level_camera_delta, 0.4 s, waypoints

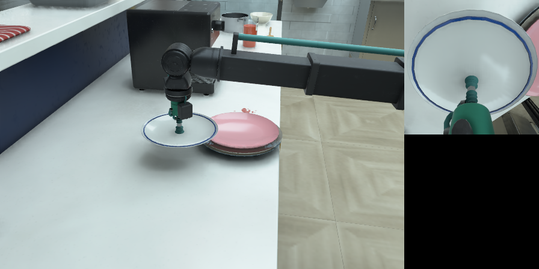R -58 456 842, 0 100 0, 83 0 56, 0. Camera 531, 0 48 88, 100 0 0

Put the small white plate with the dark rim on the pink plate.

R632504569500500500500
